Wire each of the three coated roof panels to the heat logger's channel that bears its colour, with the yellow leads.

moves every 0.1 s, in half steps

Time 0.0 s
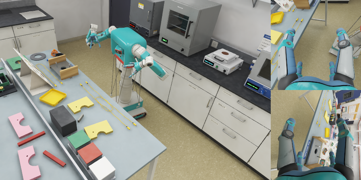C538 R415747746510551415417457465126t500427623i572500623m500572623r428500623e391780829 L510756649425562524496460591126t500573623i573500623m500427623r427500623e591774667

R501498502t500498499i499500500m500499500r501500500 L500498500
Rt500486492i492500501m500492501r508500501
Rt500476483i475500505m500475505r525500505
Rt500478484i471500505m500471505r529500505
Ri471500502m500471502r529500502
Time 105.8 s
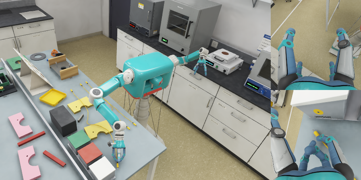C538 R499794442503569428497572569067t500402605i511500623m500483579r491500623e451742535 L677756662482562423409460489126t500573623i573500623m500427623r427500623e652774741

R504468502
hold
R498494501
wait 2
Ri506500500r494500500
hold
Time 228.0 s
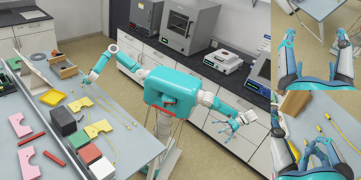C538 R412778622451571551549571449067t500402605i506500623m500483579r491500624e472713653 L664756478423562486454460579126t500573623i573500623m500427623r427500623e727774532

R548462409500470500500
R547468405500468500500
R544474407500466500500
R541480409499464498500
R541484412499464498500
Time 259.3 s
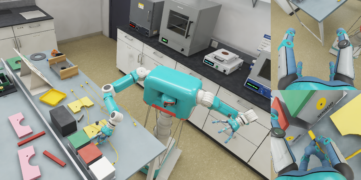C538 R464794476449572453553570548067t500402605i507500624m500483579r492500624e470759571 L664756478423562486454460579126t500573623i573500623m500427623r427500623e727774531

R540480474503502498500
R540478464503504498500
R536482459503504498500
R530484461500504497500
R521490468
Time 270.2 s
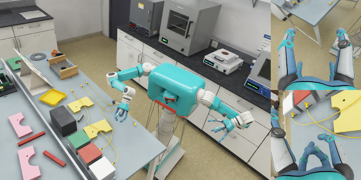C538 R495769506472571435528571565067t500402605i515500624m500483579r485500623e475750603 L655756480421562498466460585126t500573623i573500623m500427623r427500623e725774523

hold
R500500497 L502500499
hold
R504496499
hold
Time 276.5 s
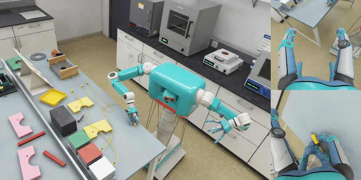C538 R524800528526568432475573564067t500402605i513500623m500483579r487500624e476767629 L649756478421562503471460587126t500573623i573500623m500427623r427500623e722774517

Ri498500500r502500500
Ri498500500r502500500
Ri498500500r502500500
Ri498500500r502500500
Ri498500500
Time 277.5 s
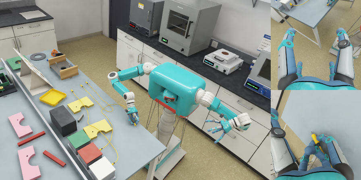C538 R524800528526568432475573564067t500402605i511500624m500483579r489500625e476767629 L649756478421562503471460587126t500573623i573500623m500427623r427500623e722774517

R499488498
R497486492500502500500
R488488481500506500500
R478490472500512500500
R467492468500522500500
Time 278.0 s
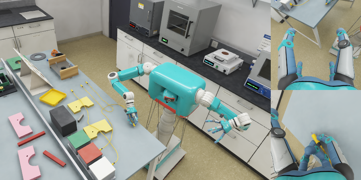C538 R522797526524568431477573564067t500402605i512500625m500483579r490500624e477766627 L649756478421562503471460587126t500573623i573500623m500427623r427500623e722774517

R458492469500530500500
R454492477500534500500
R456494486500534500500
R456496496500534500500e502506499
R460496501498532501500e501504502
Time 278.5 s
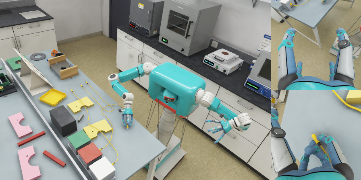C538 R511796519505568427496573568067t500402605i512500625m500483579r490500624e478769624 L649756478421562503471460587126t500573623i573500623m500427623r427500623e722774517

R476496501498522501500
hold
R501498502
hold
hold
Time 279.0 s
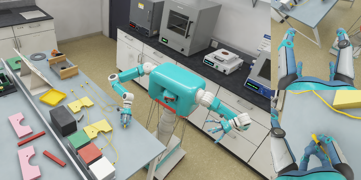C538 R506796520495568427505573568067t500402605i512500625m500483579r490500624e478769624 L649756478421562503471460587126t500573623i573500623m500427623r427500623e722774517

hold
R485498507500514500500
R469498512501528502500
R462498517501534502500
R464496518500534500500
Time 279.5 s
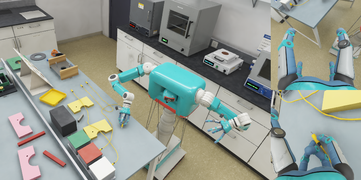C538 R501796521485568428513573567067t500402605i512500625m500483579r490500624e478771625 L649756478421562503471460587126t500573623i573500623m500427623r427500623e722774517

R465496520500534500500
R467496523500534500500
R467498526500534500500
R465498530500534500500
R463498531500534500500
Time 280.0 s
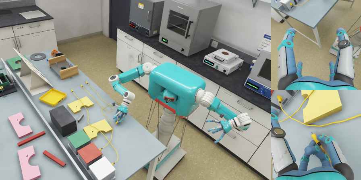C538 R490796529462568437536573558067t500402605i512500625m500483579r490500624e479773626 L649756478421562503471460587126t500573623i573500623m500427623r427500623e722774517

R463496534501534502500e498498507
R459498542501532502500
R456498547500528500500
R452498553500516500500
R451496554
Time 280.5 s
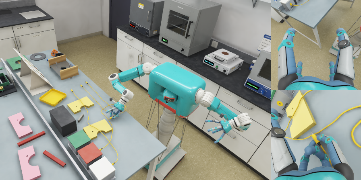C538 R480796539448568449549573547067t500402605i512500625m500483579r490500624e478773633 L649756478421562503471460587126t500573623i573500623m500427623r427500623e722774517

R452498553
R459498548
R467496539
R477496529
R487496515
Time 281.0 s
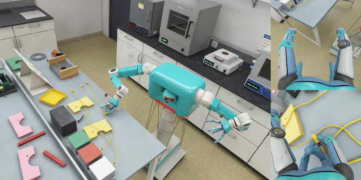C538 R469796551447568449549573547067t500402605i512500625m500483579r490500624e477768649 L649756478421562503471460587126t500573623i573500623m500427623r427500623e722774517

R497498505
hold
hold
hold
R493500491
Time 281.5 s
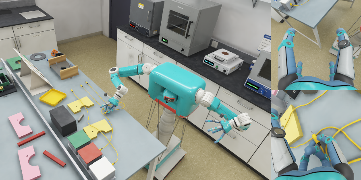C538 R468796552447568449549573547067t500402605i512500625m500483579r490500624e477768650 L649756478421562503471460587126t500573623i573500623m500427623r427500623e722774517

R485504481
R484506480
R488506484
R493504491
R498502497
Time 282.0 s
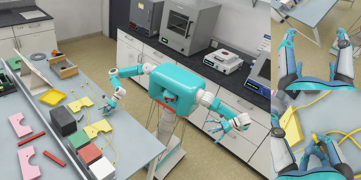C538 R465797548447568449549573547067t500402605i512500625m500483579r491500624e477769646 L649756478421562503471460587126t500573623i573500623m500427623r427500623e722774517

R500500500
hold
hold
hold
hold
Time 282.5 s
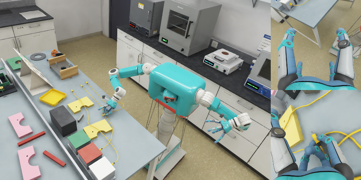C538 R464798548447568449549573547067t500402605i512500625m500483579r491500624e477769646 L649756478421562503471460587126t500573623i573500623m500427623r427500623e722774517

R501498502
hold
hold
R500498500i502500500r498500500
hold
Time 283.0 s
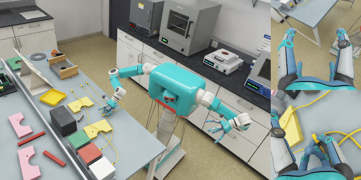C538 R465798548447568449549573547067t500402605i512500625m500483579r490500624e477769646 L649756478421562503471460587126t500573623i573500623m500427623r427500623e722774517

Ri502500500r498500500
Ri502500500r498500500
Ri502500500r498500500
Ri502500500
Ri502500500
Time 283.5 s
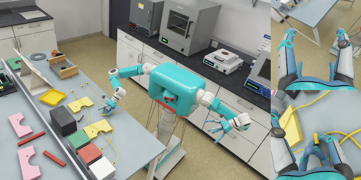C538 R464798548447568449549573547067t500402605i515500625m500483579r487500624e477769646 L649756478421562503471460587126t500573623i573500623m500427623r427500623e722774517

R501498502i502500500r499500500
Rr498500500
Rr498500500
Ri500500499r498500500
hold
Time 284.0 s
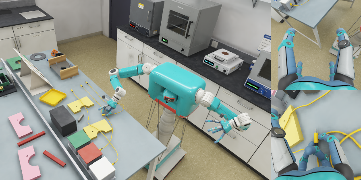C538 R465798548447568449549573547067t500402605i517500625m500483579r485500624e477769646 L649756478421562503471460587126t500573623i573500623m500427623r427500623e722774517

Ri499500499
Ri499500499r500500499
hold
R503498500502508499500e499498488
R507498499503522498500e500506467
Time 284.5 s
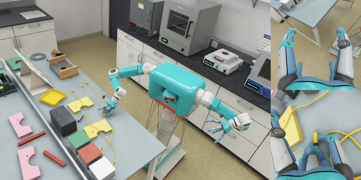C538 R465798548447569450550573547067t500402605i515500623m500483579r485500623e477769646 L649756478421562503471460587126t500573623i573500623m500427623r427500623e722774517

R513498497503530498500
R514500499502534496500
R510500500502532496500e504510453
R507500499502526496500e499492460
R504500499503518498500
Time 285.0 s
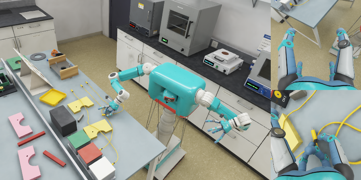C538 R467799548438571468564570532067t500402605i515500623m500483579r485500623e477771634 L649756478421562503471460587126t500573623i573500623m500427623r427500623e722774517

R500498500e499490486
hold
R500496500500500500500
R501498502
hold
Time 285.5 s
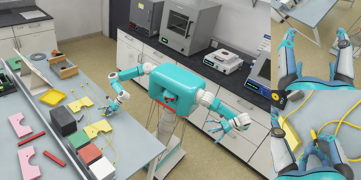C538 R467799548437572471565569531067t500402605i515500623m500483579r485500623e477770632 L649756478421562503471460587126t500573623i573500623m500427623r427500623e722774517

hold
R500500500
R502502499e496490498
hold
hold
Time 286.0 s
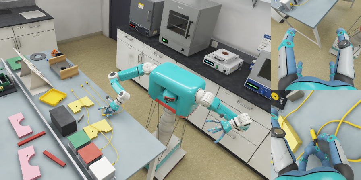C538 R467799548437572471565569530067t500402605i515500623m500483579r485500623e477769632 L649756478421562503471460587126t500573623i573500623m500427623r427500623e722774517

hold
R501500502
hold
hold
hold
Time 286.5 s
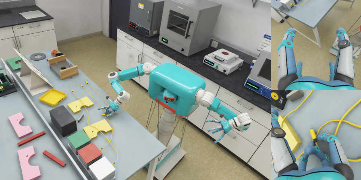C538 R467799548437572471565569530067t500402605i515500623m500483579r485500623e477769632 L649756478421562503471460587126t500573623i573500623m500427623r427500623e722774517

Ri492500500r508500500
hold
Rr508500500
R500500500r508500499
Rr509500498
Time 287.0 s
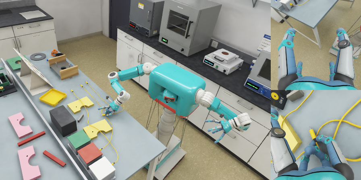C538 R468799548437572471565570530067t500402605i509500624m500483579r492500624e477769632 L649756478421562503471460587126t500573623i573500623m500427623r427500623e722774517

Rr511500496
Rr512500494
Rr511500493
Rr507500495
Rr503500497
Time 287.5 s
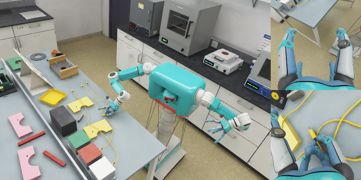C538 R468799548437572471565570531067t500402605i510500624m500483579r495500623e477769632 L650756478421562503471460587126t500573623i573500623m500427623r427500623e722774517

Rr500500498
Rr499500498
hold
Rr503500497
Rr505500497
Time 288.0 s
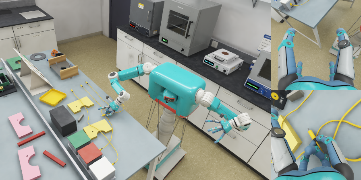C538 R467799548437572471565570531067t500402605i509500624m500483579r493500622e477769632 L649756478421562503471460587126t500573623i573500623m500427623r427500623e722774517

Rr507500498
Rr508500498
Rr508500499
Rr508500499
Rr508500498
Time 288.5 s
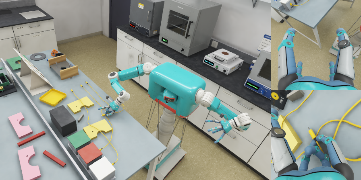C538 R468799548437572471565570531067t500402605i510500624m500483579r495500624e477769632 L650756478421562503471460587126t500573623i573500623m500427623r427500623e722774517

Rr508500496
Rr505500496
Rr499500499
R498498501r495500500
R500496500r494500500
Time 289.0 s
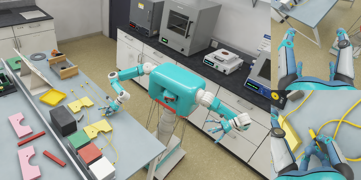C538 R468799548437572471565569531067t500402605i510500624m500483579r493500624e477769632 L649756478421562503471460587126t500573623i573500623m500427623r427500623e722774517

R500494500r495500500
Ri497500499r499500498
Rr504500498
Rr505500499
Ri492500497r507500499
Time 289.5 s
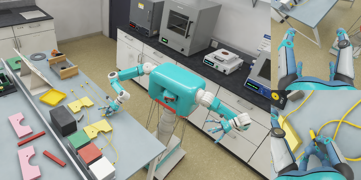C538 R468799548437572471565569531067t500402605i508500623m500483579r491500623e477769632 L649756478421562503471460587126t500573623i573500623m500427623r427500623e722774517

Ri490500496r509500498
Ri488500494r510500497
Ri488500492r512500495
Ri489500493r515500493
Ri491500494r516500491
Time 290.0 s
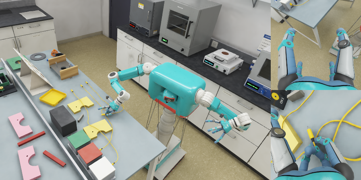C538 R467799548437572471565569531067t500402605i502500621m500483579r495500623e477769632 L649756478421562503471460587126t500573623i573500623m500427623r427500623e722774517

Ri498500498r507500495
Ri501500500r502500497
Ri501500500r500500498
Rr500500499
hold
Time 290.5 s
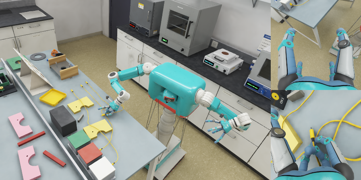C538 R467799548437572471565569531067t500402605i506500622m500483579r494500622e477769632 L649756478421562503471460587126t500573623i573500623m500427623r427500623e722774517

hold
hold
Ri509500501r491500501
hold
hold
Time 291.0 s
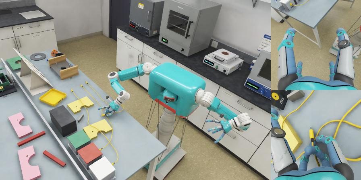C538 R467799548437572471565569531067t500402605i510500622m500483579r489500623e477769632 L649756478421562503471460587126t500573623i573500623m500427623r427500623e722774517

hold
hold
hold
hold
hold
